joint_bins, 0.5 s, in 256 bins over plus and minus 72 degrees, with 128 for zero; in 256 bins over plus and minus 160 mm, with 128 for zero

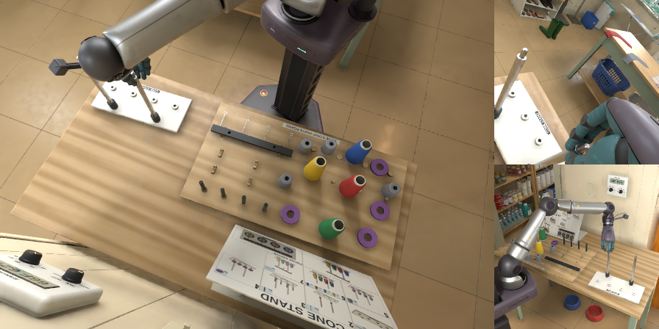R joints -11 53 -37 56 -5 92 114, 600 -159 239, 0 0 -100, -65 -76 0, 3, tips 14 39 124, 21 53 124, 4 61 126, -13 52 122, -27 54 109. Torso joints 754. Base. Camera 764 361 871, -27 -20 -94, -65 76 2

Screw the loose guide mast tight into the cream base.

120 122 125 142 123 111 133 67 127 110 130 128 139 128 127 145 130 128 140 128 128 139 128 128 128 128 128
